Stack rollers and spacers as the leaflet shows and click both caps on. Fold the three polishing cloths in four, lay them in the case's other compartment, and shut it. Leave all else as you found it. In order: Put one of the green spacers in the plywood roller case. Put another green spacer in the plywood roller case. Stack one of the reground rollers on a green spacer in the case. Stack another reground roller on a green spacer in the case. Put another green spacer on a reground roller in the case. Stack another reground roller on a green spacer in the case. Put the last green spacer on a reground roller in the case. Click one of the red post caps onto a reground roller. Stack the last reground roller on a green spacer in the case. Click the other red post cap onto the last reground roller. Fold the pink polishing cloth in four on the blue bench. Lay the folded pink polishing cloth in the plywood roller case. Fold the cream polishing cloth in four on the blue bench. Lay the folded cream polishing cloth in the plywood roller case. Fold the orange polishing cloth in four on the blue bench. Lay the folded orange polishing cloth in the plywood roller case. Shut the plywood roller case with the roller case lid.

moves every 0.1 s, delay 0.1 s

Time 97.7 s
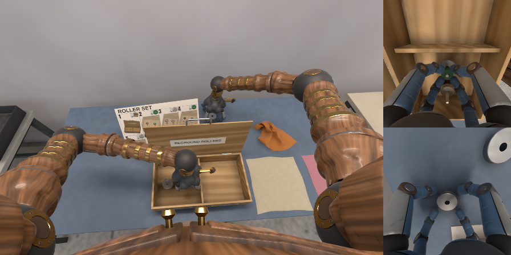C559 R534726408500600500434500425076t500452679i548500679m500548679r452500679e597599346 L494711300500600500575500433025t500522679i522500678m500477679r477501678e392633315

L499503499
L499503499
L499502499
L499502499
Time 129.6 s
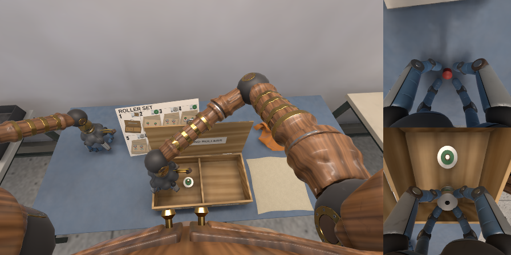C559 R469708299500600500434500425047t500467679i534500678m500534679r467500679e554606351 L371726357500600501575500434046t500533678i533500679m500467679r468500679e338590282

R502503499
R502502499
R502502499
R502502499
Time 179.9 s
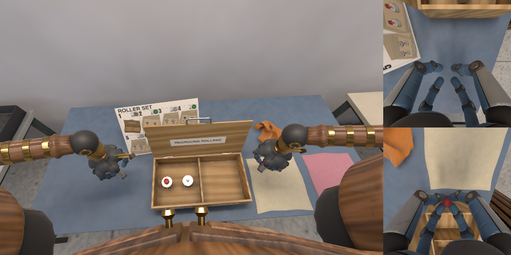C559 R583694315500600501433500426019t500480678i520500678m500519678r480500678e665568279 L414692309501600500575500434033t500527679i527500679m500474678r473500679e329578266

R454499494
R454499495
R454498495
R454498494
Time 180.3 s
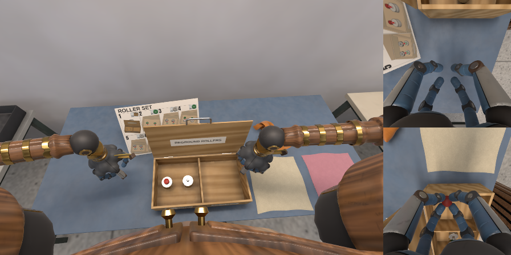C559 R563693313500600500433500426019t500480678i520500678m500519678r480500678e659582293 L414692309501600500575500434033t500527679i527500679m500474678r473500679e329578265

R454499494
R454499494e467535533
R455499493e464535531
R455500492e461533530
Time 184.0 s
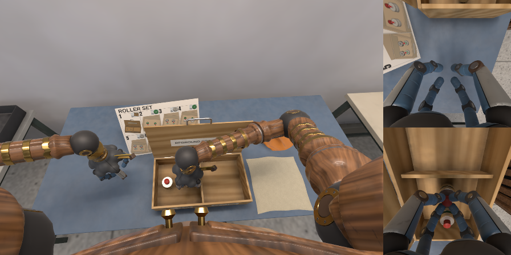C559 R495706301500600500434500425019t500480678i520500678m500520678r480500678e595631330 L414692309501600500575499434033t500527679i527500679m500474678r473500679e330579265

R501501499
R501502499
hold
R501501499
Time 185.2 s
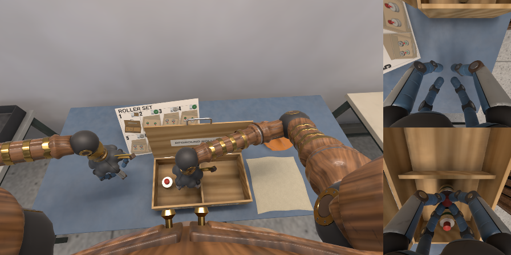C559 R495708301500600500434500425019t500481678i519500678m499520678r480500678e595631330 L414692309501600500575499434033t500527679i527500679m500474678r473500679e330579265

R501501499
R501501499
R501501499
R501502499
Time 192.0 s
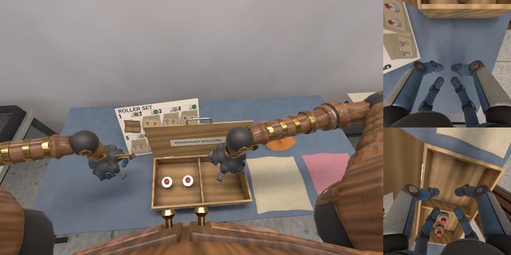C559 R537690310499600500456500410060t500460679i540500679m500540679r460500679e638595320 L414692309501600500575499434033t500527679i527500679m500474678r473500679e329578265

hold
B499497500
B498491500
B497484500
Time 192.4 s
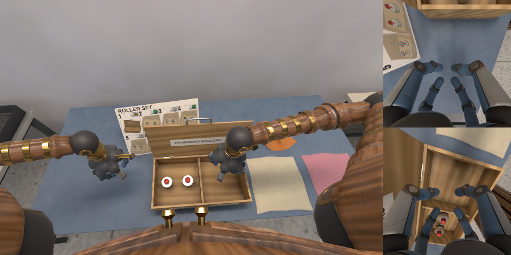C559 R537689310500600500455500410060t500460679i540500679m500540679r460500679e638595320 L414692309501600500575499434033t500527679i527500679m500474678r473500679e330578265

B495478500
B493471500
R502500499 B492465500
B491460500
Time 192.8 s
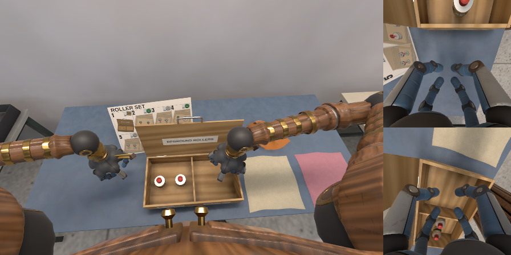C559 R538689310500600500455500411060t500460679i540500679m500540679r460500679e637595320 L415692309501600500575499434033t500527679i527500679m500474678r473500679e328579266

B490456500
B489451500
B489446500
B488442500
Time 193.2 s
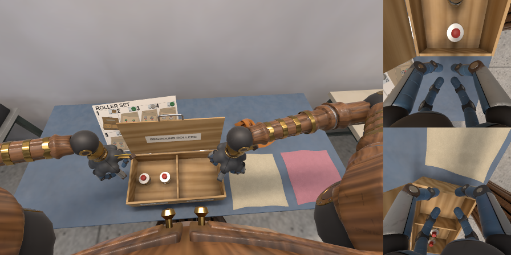C559 R537689310500600500455500410060t500460679i540500679m500540679r460500679e636595320 L414692309501600500575499434033t500527679i527500679m500474678r473500679e327578266

B486439500
B485436500
B485433500
B485432500
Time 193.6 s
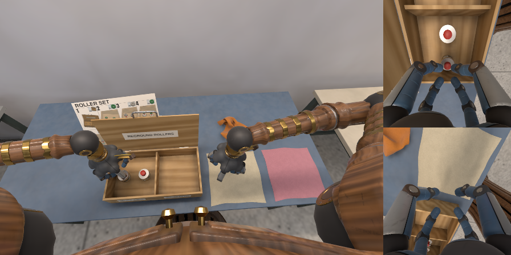C559 R537689310500600500455500411060t500460679i540500679m500540679r460500679e634595320 L414692309501600500575499434033t500527679i527500679m500474678r473500679e326579266

B485431500
B485430500
B485430500
B485432500
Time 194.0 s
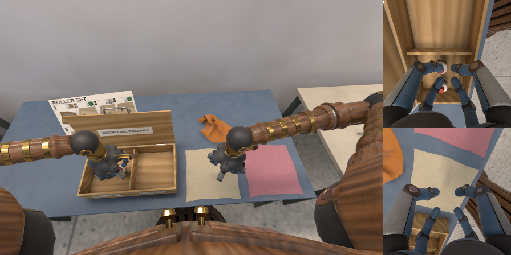C559 R537689310500600500455500410060t500460679i540500679m500540679r460500679e634595320 L414692309501600500575499434033t500527679i527500679m500474678r473500679e325578266

B485433499
B485435499
B486438500
B487441500
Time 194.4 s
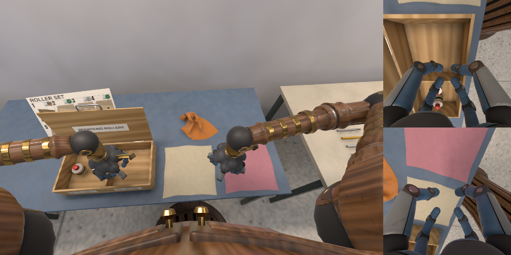C559 R537689310499600500455500410060t500460679i540500679m500540679r460500679e634595320 L414692309501600500575500434033t500527679i527500679m500474678r473500679e325578266

B488444500
B488448500
B489453500
B491458500
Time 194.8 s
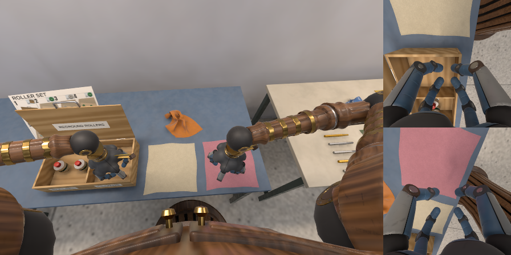C559 R536690310499600500455500410060t500460679i540500679m500540679r460500679e635595320 L413692309500600500575500434033t500527679i527500679m500474678r473500679e326578266

B492463500
B493469500
B495475500
B496481500
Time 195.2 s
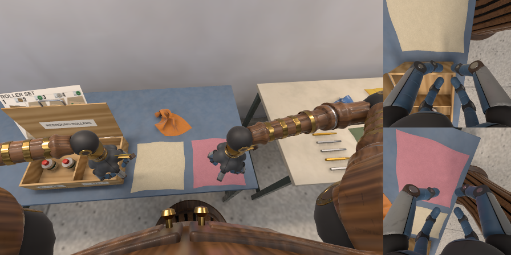C559 R536690310499600500455500410060t500460679i540500679m500540679r460500679e636595320 L413692309500600500575500434033t500527679i527500679m500474678r473500679e327579266

B497488500
B499495500
hold
hold
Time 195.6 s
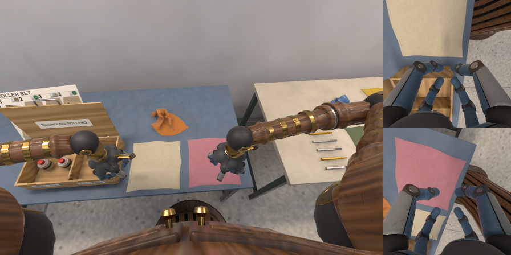C559 R536689310499600500455500410060t500460679i540500679m500540679r460500679e637595320 L413692309500600500575500434033t500527679i527500679m500474678r473500679e328579265

hold
hold
hold
hold
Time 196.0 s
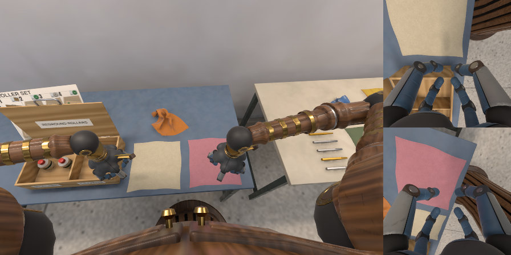C559 R537689310500600500455500410060t500460679i540500679m500540679r460500679e638595320 L414692309501600500575499434033t500527679i527500679m500474678r473500679e330578265

Rt500494502i509500503m500505502r491500503
Rt500477506i538500506m500525506r462500506
Rt500453505i571500499m500546505r429500499
Rt500443499i582500485m500554500r418500485
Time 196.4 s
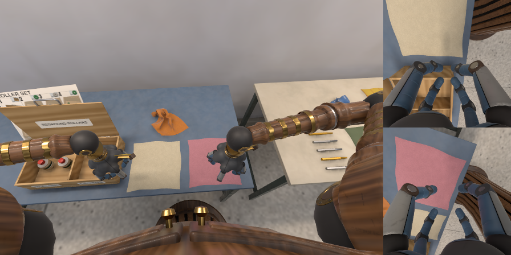C559 R537689310500600500455500410089t500445683i561500684m500554683r438500684e638595320 L414692309501600500575499434033t500527679i527500679m500474678r473500679e329578265

Rt500455494i562500480m500547494r439500480
Rt500475494m500529494
Rt500490497i516500489r484500489
Ri513500490r488500491
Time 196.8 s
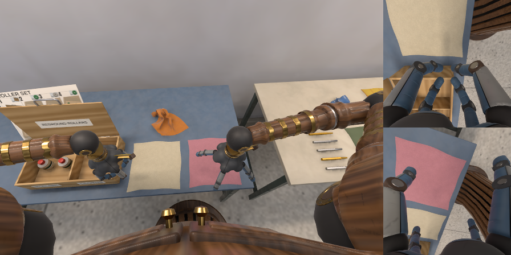C559 R537689310500600500455500410195t500392679i635500666m500607680r366500667e638595320 L414692309501600500575499434033t500527679i527500679m500474678r473500679e329578265

Rr490500492
Rt500507500m500498500
R500501499500499500500t500514500m500492500
Rm500489500
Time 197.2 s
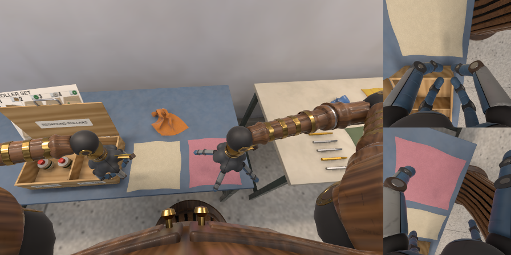C559 R537689310500600500456500410194t500394679i646500658m500608679r355500658e638595320 L414692309501600500575499434033t500527679i527500679m500474678r473500679e329578265

R500502499500498500500t500509500m500489500
R499504500500496500500t500505500m500490500
R499505500500495500500t500504500m500490500
R499505500500496500500t500504500m500490500
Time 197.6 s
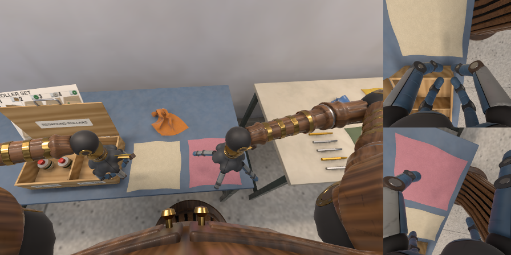C559 R536691311500600500460500408168t500407679i646500658m500594679r355500658e637595321 L414692309501600500575499434033t500527679i527500679m500474678r473500679e329578265

R498505500500495500500t500506500m500490500
R498505499500495500500t500507500m500490500
R499505499501495500500t500508500m500490500
R499506499501495501500t500507500m500489500
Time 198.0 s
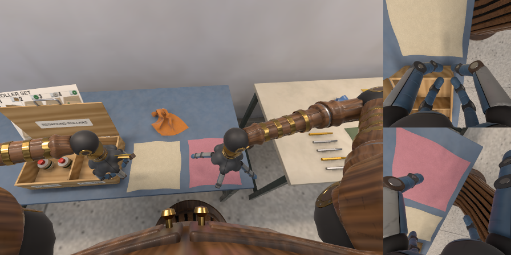C559 R535693311500600500467500406148t500414679i646500658m500582679r355500658e635595323 L414692309501600500575499434033t500527679i527500679m500474678r473500679e329578265

R499506500500495501500t500507500m500489500
R498505500500495500500t500507500m500489500
R498505500500495500500t500508500m500489500
R499506499500495500500t500508500m500488500
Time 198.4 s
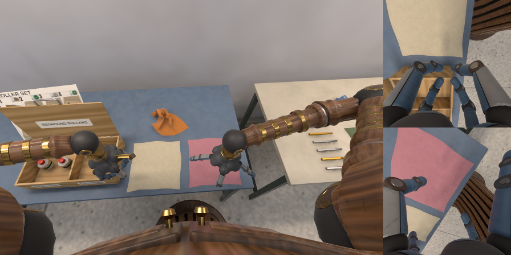C559 R534696311500600500475500403126t500423679i646500658m500569679r355500658e633595325 L414692309501600500575499434033t500527679i527500679m500474678r473500679e329578265

R499506499500495500500t500508500m500488500
R498505499500495500500t500510500m500487500
R498505500500495500500t500512500m500487500
R499505500500495500500t500512500m500487500
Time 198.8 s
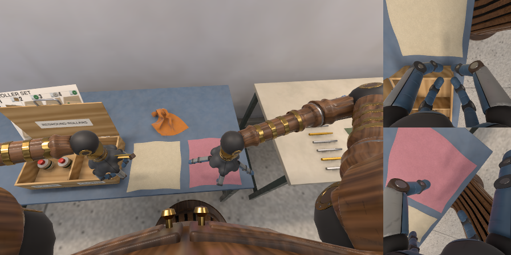C559 R533699311500600500482500402100t500434679i646500658m500554679r355500658e631595327 L414692309501600500575499434033t500527679i527500679m500474678r473500679e329578265

R499506500500495500500t500513500m500494500
R499506500501495500500t500513499m500494499
R499505499501495501500t500513499
R499505499500495501500t500502499m500493498r500500501
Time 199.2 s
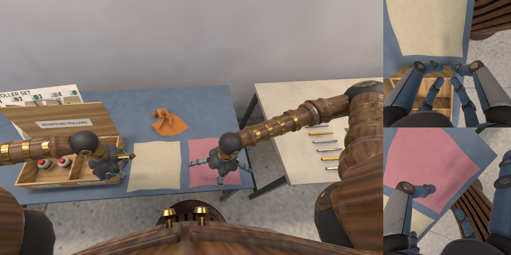C559 R533702312500600500490500400074t500451679i646500658m500545679r355500658e629595329 L414692309501600500575499434033t500527679i527500679m500474678r473500679e329578265

R499506500500495500500t500506498i497500502m500486496r505500504
R499506500500495500500t500503500i500500499m500500501r499500500
R498506500500495500500t500506499i500500499m500496499r501500501
R499507499500495500500t500498501i505500496m500507502r497500498
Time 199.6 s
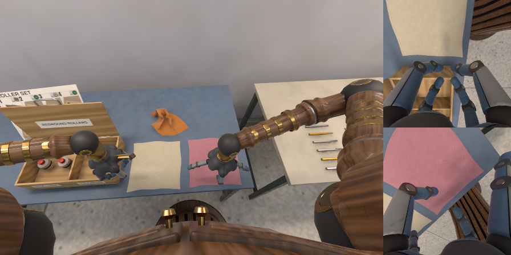C559 R532704312500600500498500400060t500457678i641500662m500537678r356500659e627595331 L414692309501600500575499434033t500527679i527500679m500474678r473500679e329578265

R499508499500495500500t500499500m500501500
R500508499500496500500t500500501i505500496m500505501
R500509500500497500500i504500496
R500511500t500501501i502500498
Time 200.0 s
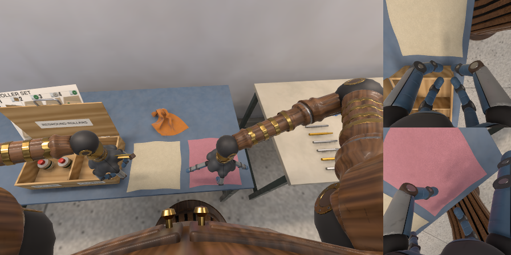C559 R531708312500600500505500400064t500457678i644500659m500541678r354500657e624596332 L414692309501600500575499434033t500527679i527500679m500474678r473500679e329578265

R500512499
R501512499
R501512499
R500513499
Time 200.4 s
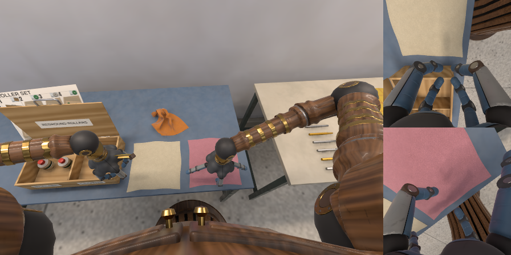C559 R531714312500600500506500400065t500458679i646500658m500542678r354500657e623599332 L414692309501600500575499434033t500527679i527500679m500474678r473500679e329578265

R500514499e500512495
R501514499e500511495
R501512499e499507498
R501510499
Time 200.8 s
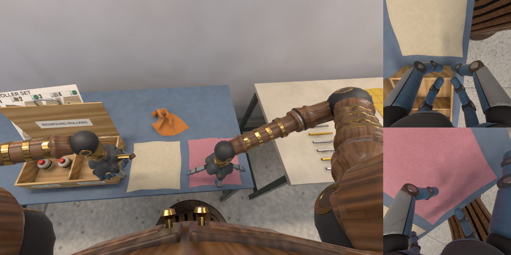C559 R531720312500600500506500400065t500458679i646500658m500542678r354500657e622603331 L414692309501600500575499434033t500527679i527500679m500474678r473500679e329578265

R501507499
R501505500
hold
hold
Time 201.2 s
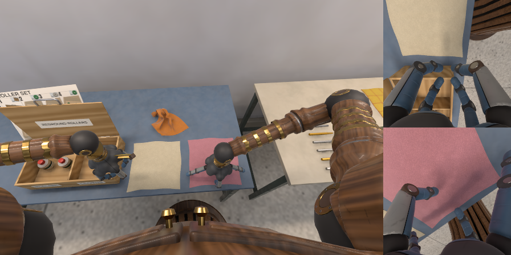C559 R531723312500600500506500400065t500458679i646500658m500542678r354500657e622605330 L414692309501600500575499434033t500527679i527500679m500474678r473500679e329578265

hold
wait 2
R500501499
R500502499
R501503499
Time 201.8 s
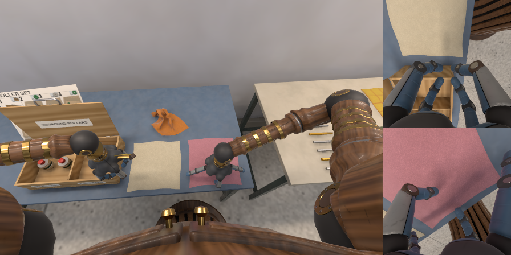C559 R531723312500600500506500400065t500458679i646500658m500542678r354500657e622605330 L414692309501600500575499434033t500527679i527500679m500474678r473500679e329578265

R501503499
R501503498
R501503499
R501503499
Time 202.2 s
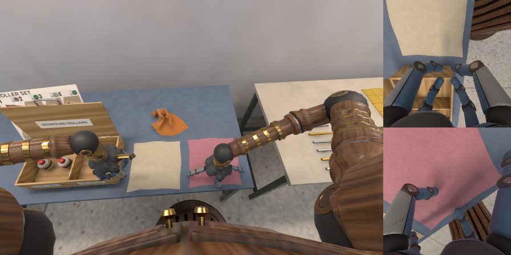C559 R531725312500600500506500400065t500458679i646500658m500542678r354500657e621606330 L414692309501600500575499434033t500527679i527500679m500474678r473500679e329578265

R501503499
R501503499501501500500
R501502500
R501502500
